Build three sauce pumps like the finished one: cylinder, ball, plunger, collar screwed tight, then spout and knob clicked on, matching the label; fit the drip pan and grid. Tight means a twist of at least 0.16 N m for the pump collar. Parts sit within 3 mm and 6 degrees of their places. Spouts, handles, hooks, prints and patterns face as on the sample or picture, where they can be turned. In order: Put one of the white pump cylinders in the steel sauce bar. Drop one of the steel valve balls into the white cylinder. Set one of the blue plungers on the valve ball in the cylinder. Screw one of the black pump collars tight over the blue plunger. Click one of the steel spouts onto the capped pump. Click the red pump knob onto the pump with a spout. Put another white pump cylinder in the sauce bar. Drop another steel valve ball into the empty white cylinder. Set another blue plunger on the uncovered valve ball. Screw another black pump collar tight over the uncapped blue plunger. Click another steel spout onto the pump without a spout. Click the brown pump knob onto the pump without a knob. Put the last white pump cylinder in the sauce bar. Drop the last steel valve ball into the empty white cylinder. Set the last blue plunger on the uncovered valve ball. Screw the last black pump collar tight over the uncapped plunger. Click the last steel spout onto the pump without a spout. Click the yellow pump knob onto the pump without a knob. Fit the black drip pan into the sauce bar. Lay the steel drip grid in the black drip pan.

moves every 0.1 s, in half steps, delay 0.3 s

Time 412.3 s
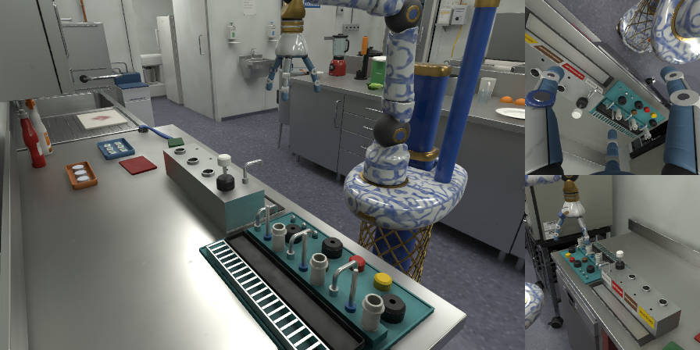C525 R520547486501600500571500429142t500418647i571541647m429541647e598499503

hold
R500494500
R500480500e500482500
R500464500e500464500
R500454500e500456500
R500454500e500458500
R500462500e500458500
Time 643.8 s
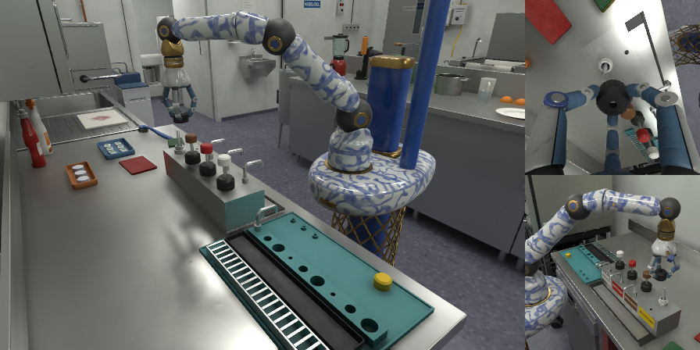C525 R430573519501600499591499458042t500471646i526515646m475515646e508516501

hold
hold
hold
R497512501
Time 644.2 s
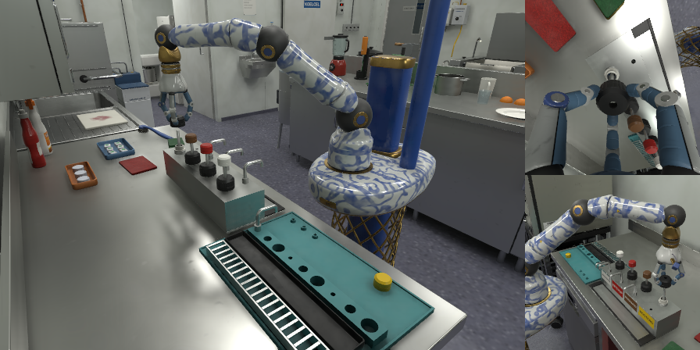C525 R428577520500600500591500458042t500471646i526515646m475515646e508517501

R495528502
R497540501
R500546500
R500554500
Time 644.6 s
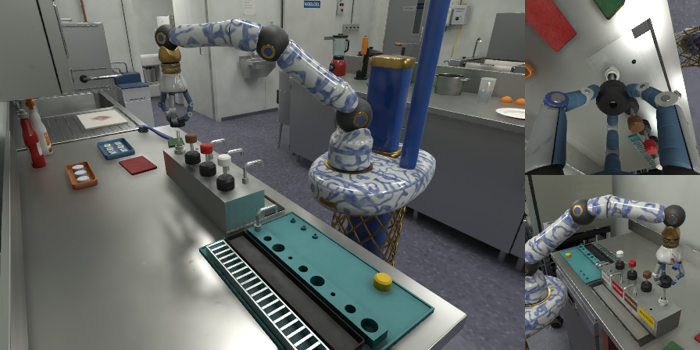C525 R428579520500600500591500458042t500471646i526515646m475515646e507518501

R498558499e496506505
R498550499
R500538500
R500530500m518487491
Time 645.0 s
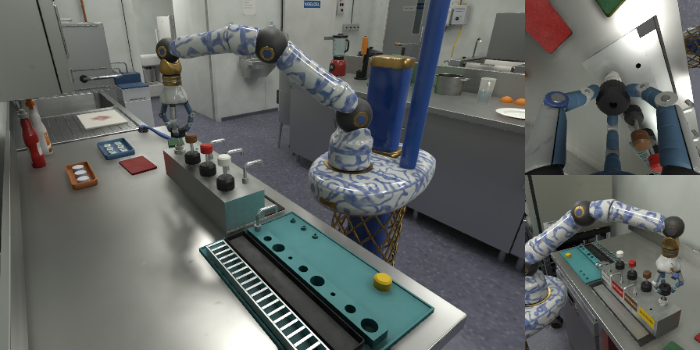C525 R428590520500600500591500458042t500471646i526515646m475515646e506519500

R500522500
R500512500
hold
hold
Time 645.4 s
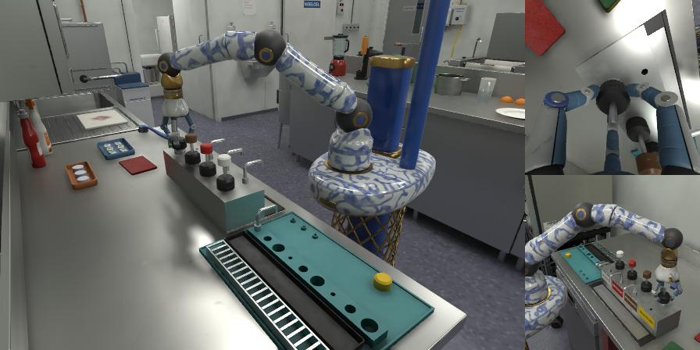C525 R427598520500600500591500458042t500471646i526515646m475515646e505520500

R499502502500524500500
R499502502500552500500
R499502502498578499500
R499502502498598499500
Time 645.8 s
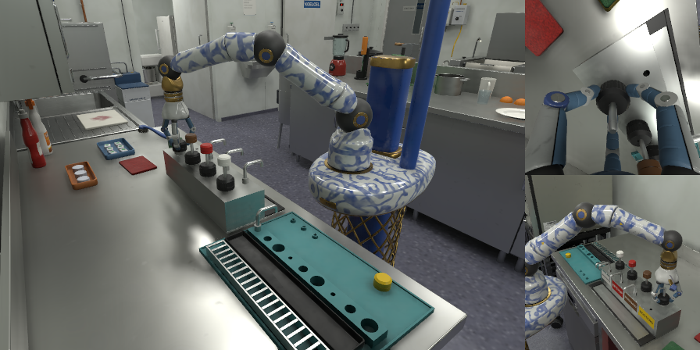C525 R428599520500600500590500456042t500472646i526515646m474515646e505520500

R499502502499606497500
R500502500499608497500
R499502502498608499500
R499502502500610500500e494514478
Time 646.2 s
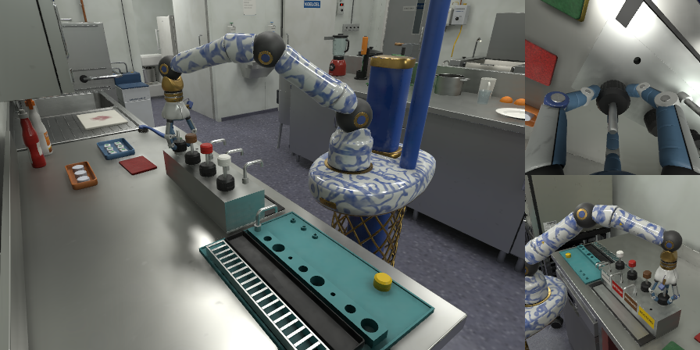C525 R428599520499600500548500412042t500472646i526515646m474515646e504521497

R499502502501608498500
R497502501498608499500t500515494i479489491m518485490
R497502501498608499500
R497502501498608499500e492516482
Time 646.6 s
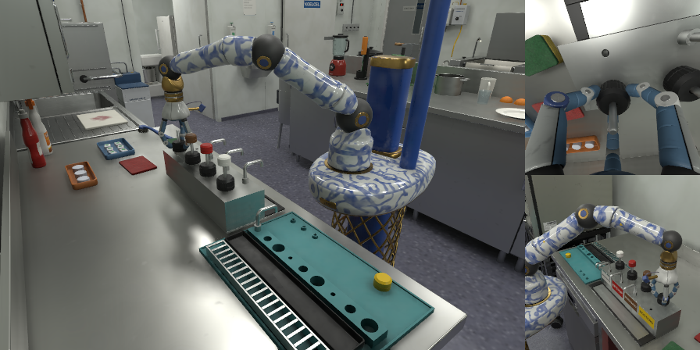C525 R428599520500600501470500405042t500472646i526515646m475515646e503524493

R497502501500608500500
R499502504500610500500
R499502504498608499500
R499502504498608499500
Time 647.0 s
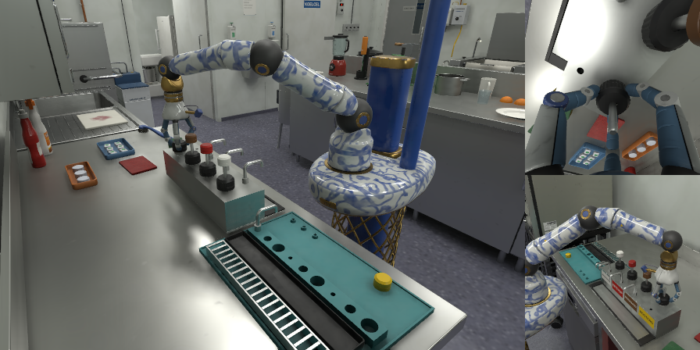C525 R428599520500600500411500455042t500471646i527514646m475515646e502527490

R499502504500608500500e491520484
R499502504500608500500i478491491m517487492
R499502504500608500500
R499502504500608500500
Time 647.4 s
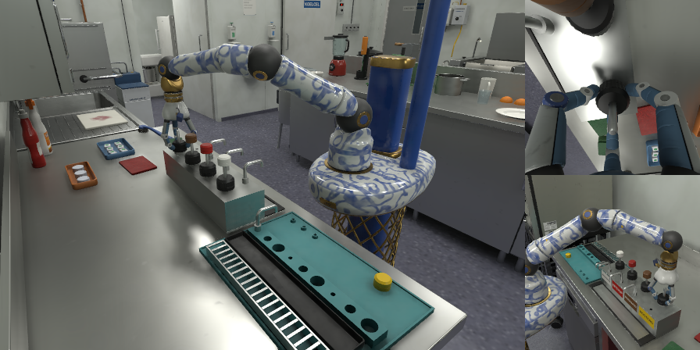C525 R428599520500600500405500532042t500471646i527514646m475514645e501530487

R499502504501608498500
R499502504501610498500e492520488
R499502504500608500500i481491492m518488491
R499502504500608500500
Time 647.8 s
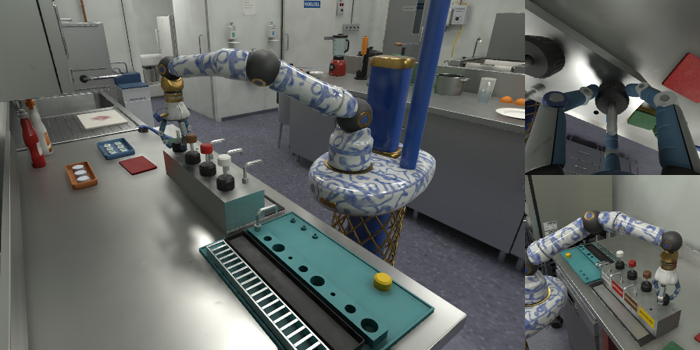C525 R428599520500600500457500590042t500470646i526514646m474513646e500532485

R500502504500608500500
R499502504501608498500e495520491
R499502504499608497500
R499502504500606500500t500518494i483490492m521489491
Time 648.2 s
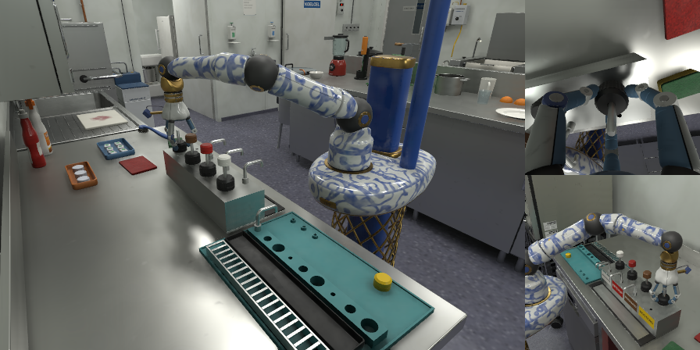C525 R428599520500600500535500594042t500470646i524514646m473513646e499535483

R499502504500590500500
R499502504501566498500t500513496i488491495m517492494e495516496
R499502504501536498500t500504499i495497499m506496499
R499502504500512500500t500499500i500499500m499499500
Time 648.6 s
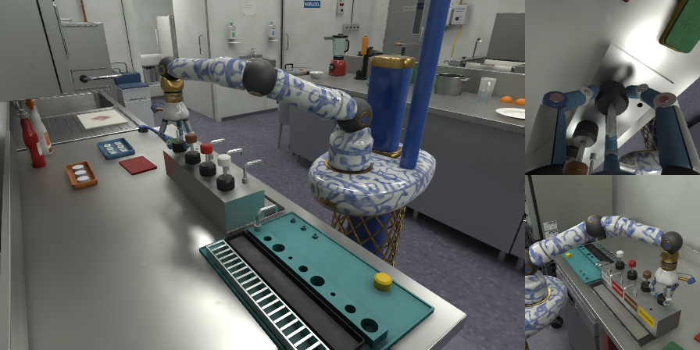C525 R428599520500600500591500542042t500471646i524515646m472513646e498538482

Rt500498500i501500500m499499500
Rt500497500i502500500m499500500
Rt500497500i503501500m499500500
R500500500t500497500m499501499
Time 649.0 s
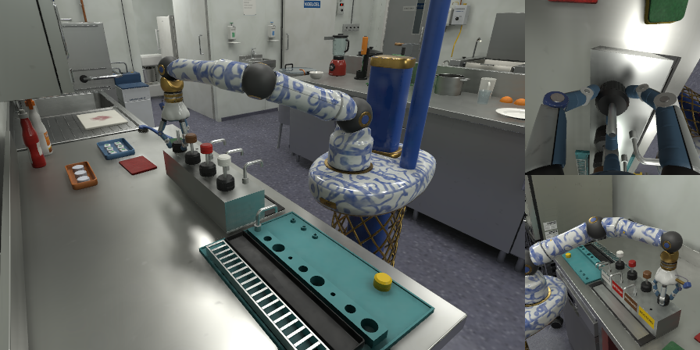C525 R428599520500600500598500521045t500470646i524516646m470514647e498540481

hold
Ri501501500
hold
R500500500500498500500
R500500500500478500500
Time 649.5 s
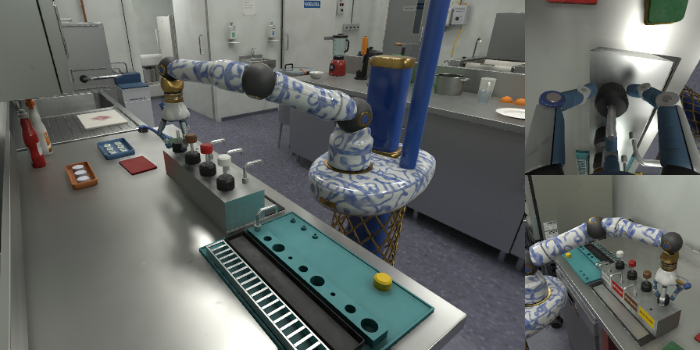C525 R427600520500600500598500521052t500466646i527517646m468515646e498540481

R500500500500452500500
R500498500500426500500
R502498501501406503500e501490503
R502500501501398503500i502501500m501500501
R501500498502396501500t500499500i503501500m502501501
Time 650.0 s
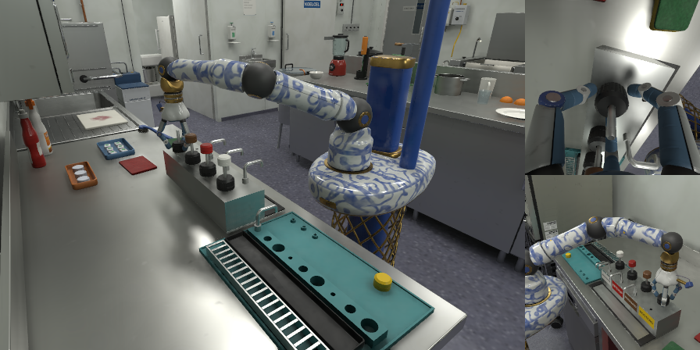C525 R427600520500600500590500544052t500466646i527517647m468515646e498538482

R500500500500396500500
R500500500500398500500i502500500m501502500e503490510
R500498500499398502500
R500498500499398502500
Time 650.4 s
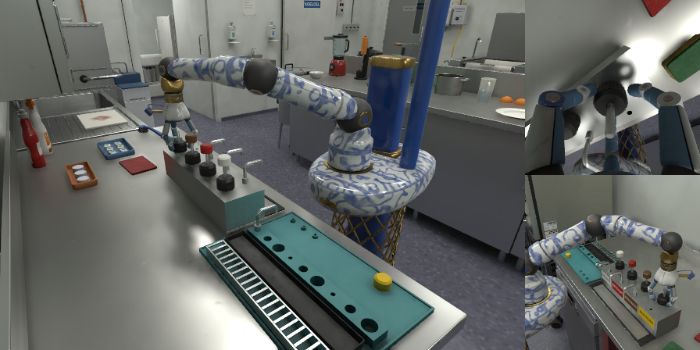C525 R427600520500600500535500594053t500465646i529518647m469516647e499535484

R500500500500396500500e503490508
R500500500502396501500
R501500498502396501500
R500498500499398502500
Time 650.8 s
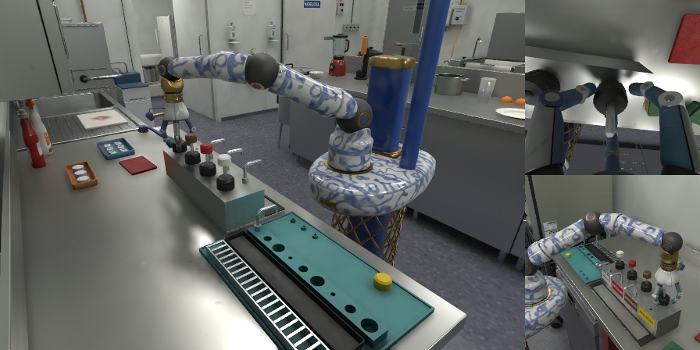C525 R427600520500600500460500592054t500465646i530518647m469517647e500533486

R500498500499398502500e505488510
R500500500500396500500
R501500498502396501500
R500500500502398501500
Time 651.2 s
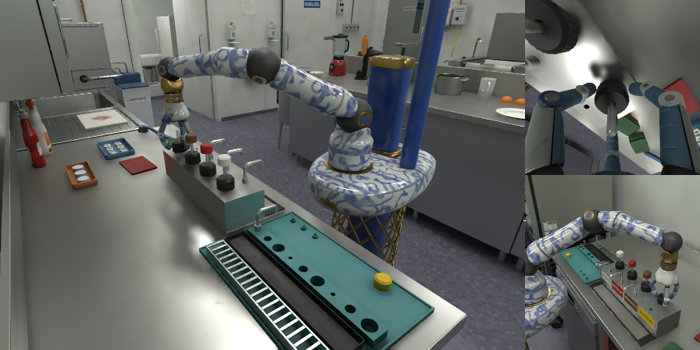C525 R427600521500600500407500537054t500465646i530518647m469518646e501529488

R500498500500398500500
R500498500500398500500e504490512
R500500500499396502500
R501500498499398502500
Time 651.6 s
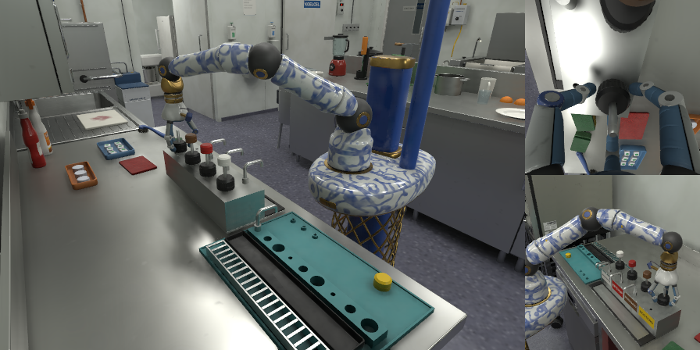C525 R427600520500600500408500462054t500465646i531518647m469518646e502526491

R500498500502398501500
R500498500502396501500e505490510
R501500498500396500500
R501500498500398500500
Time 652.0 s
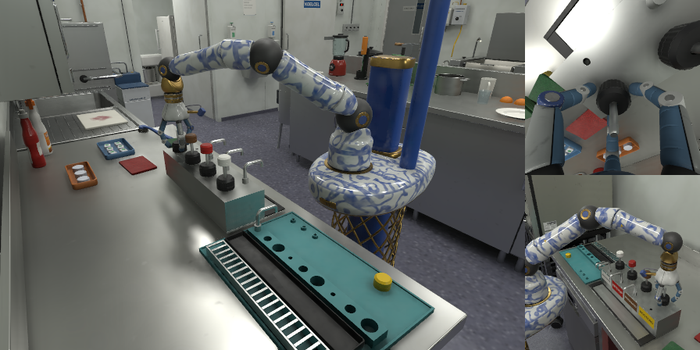C525 R427600520500600500460500408054t500465646i531518647m469518646e503524494

R499498502499398502500
R500498500499400502500
R500500500501416503500e503496508
R501500498502438501500t500502500i498498500m502499500
